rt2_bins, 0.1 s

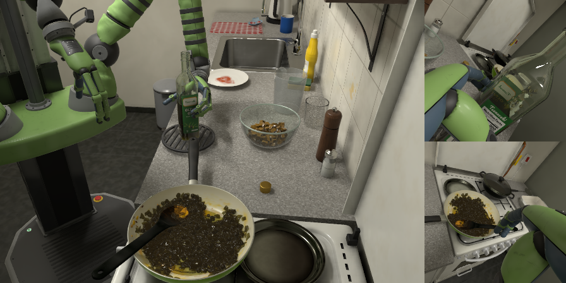R 521 12 280, 0 0 -100, 100 0 0, 118, tips 15 -28 141, 23 110 144, 6 110 144. L 422 322 129, 22 -94 -28, -97 -22 -1, 106, tips 15 21 143, 23 -100 144, 6 -100 144. Camera 1277 -223 667, -66 51 -55, 62 78 0

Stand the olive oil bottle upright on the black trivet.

0 128 128 128 128 128 128 0 128 128 128 128 128 128 128 128 128 128 132 129 128 128 128 0 128 131 127 128 124 128 128 124 128
